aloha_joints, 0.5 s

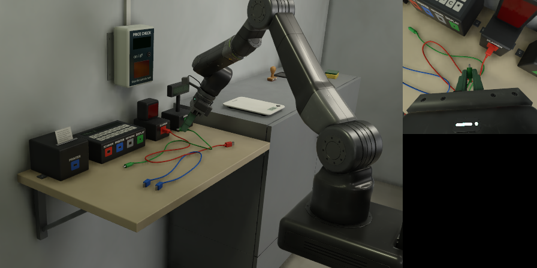R joints 21 54 63 33 51 -75, 689 -204 73, 39 29 -87, 59 -81 -1, 12. Torso joints 438. Camera -220 1129 616, 50 -80 -33, -84 -55 5
[0.371, 0.948, 1.102, 0.568, 0.883, -1.317, 0.10, 0.438]

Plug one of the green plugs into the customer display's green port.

[0.478, 0.998, 1.013, 0.485, 0.805, -1.036, 0.00, 0.438]
